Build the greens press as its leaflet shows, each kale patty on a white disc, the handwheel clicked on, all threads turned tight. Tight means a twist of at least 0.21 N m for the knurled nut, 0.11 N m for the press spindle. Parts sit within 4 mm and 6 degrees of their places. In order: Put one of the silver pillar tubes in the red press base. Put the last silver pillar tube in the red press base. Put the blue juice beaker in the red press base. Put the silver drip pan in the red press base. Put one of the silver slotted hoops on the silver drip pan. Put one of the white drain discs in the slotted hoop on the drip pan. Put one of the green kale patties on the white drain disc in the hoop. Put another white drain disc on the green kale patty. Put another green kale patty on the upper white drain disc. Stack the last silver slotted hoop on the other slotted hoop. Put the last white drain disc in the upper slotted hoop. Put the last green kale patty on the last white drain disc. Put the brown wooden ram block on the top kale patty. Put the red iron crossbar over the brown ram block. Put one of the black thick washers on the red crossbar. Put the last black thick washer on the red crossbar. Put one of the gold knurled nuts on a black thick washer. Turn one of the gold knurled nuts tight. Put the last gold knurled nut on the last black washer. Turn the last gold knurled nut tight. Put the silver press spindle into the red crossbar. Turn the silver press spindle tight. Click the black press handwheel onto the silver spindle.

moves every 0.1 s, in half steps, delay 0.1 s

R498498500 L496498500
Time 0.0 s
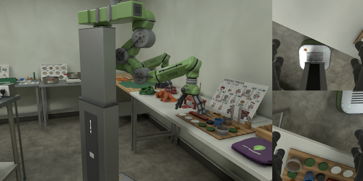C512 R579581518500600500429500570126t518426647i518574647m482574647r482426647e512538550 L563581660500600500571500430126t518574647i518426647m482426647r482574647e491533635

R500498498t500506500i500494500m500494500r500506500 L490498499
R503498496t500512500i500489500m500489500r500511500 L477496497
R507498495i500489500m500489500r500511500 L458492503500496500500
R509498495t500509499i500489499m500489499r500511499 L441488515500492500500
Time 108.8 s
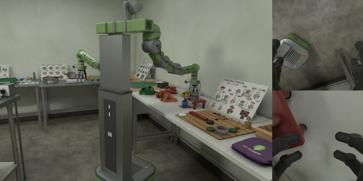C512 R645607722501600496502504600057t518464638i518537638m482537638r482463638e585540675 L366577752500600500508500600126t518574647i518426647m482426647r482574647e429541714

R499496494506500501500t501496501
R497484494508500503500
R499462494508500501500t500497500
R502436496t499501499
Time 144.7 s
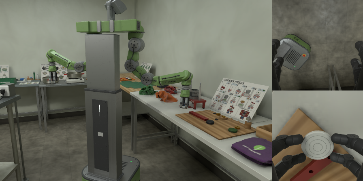C512 R601610628500600500539500592043t518470631i518529631m482529631r482471631e528558650 L308577716500600500475500597126t518574647i518426647m482426647r482574647e379541702

R562434597
R560436597
R562442599502502500500
R563448603502504500500
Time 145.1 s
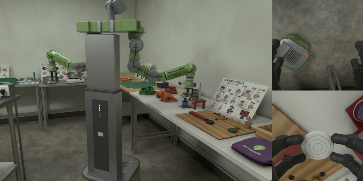C512 R614597648500600500539500592043t518470631i518529631m482529631r482471631e539552654 L308577717500600500475500597126t518574647i518426647m482426647r482574647e379541702

R563452603500506500500
R565454603500506500500e563452541
R560458595502508500500
R553464584502508498500
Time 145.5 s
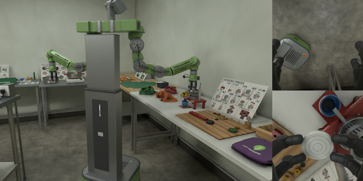C512 R627587669499600499543501590043t518470631i518529631m482529631r482471631e553543662 L308577717500600500475500597126t518574647i518426647m482426647r482574647e379541702

R543474569502506498500
R533486554502506498500
R523496538
R515500522
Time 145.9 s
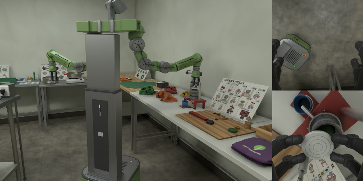C512 R636581685499600500547501588043t518470631i518529631m482529631r482471631e563536670 L308577717500600500475500597126t518574647i518426647m482426647r482574647e379541702

R507500509
hold
hold
hold
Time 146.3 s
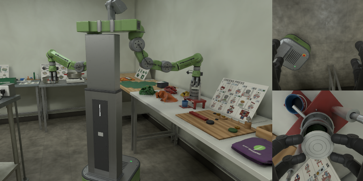C512 R638582689500600500548500588043t518470631i518529631m482529631r482471631e565535671 L308577717500600500475500597126t518574647i518426647m482426647r482574647e379541702

R498498498500502500500
R498502500
R498516500
R498532498
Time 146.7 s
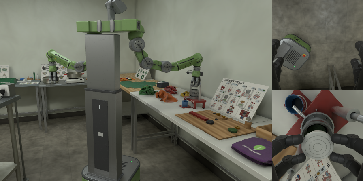C512 R638582689500600500549500587043t518470631i518529631m482529631r482471631e565536671 L308577717500600500475500597126t518574647i518426647m482426647r482574647e379541702

R498534498
R498528498
R500514498
hold
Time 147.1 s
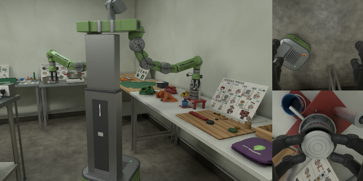C512 R638588689500600500548500587043t518470631i518529631m482529631r482471631e564539671 L308577717500600500475500597126t518574647i518426647m482426647r482574647e379541702

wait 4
R498498498
hold
hold
R498498498
hold
hold
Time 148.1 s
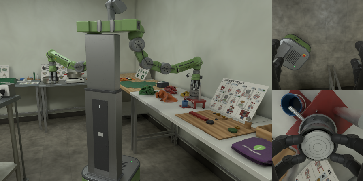C512 R638589688500600500548500587043t518470631i518529631m482529631r482471631e564539671 L308577717500600500475500597126t518574647i518426647m482426647r482574647e379541702

Rt500502499i500496499m500496499r500503499
R500496498t500501500i500499500m500499500r500501500
R500494498t500499500i500501500m500501500r500499500
R498490498t500498500i500502500m500502500r500498500
R498476498t500497500i500503500m500503500r500497500
R498460498t500495504i500507505m500507505r500493505
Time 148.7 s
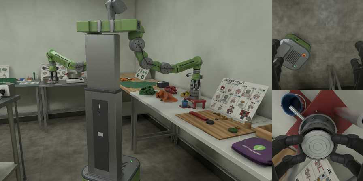C512 R638588688500600500548500587044t518470631i518530631m482529631r482471631e564539671 L308577717500600500475500597126t518574647i518426647m482426647r482574647e379541702

R500440498t500495505i500507506m500507506r500493506
R498426498
R500420500
R498424500t500500501i500500501m500500501r500500501
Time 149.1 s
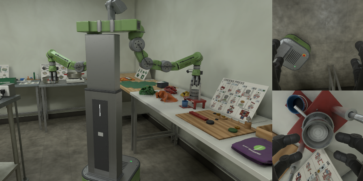C512 R638577688500600500548500587057t518464635i518537636m482537636r482463636e565534671 L308577717500600500475500597126t518574647i518426647m482426647r482574647e379541702

R498438500e506450501 Le500502500
R498456498
R500476498t500499501
R500492498
